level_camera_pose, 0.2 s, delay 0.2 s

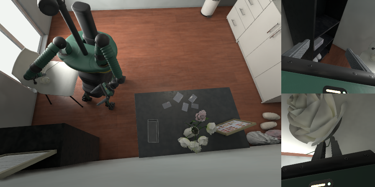R -1120 1592 878, 3 83 56, -95 20 -24, 17. L -332 1130 412, -79 40 -46, -51 0 86, 110. Base. Camera 2105, 3 93 38, 100 -3 0
R220898470503583556405520476017 L417782353421540454449500586110 B500500500

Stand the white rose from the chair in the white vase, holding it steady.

R220899471503583556405520476017
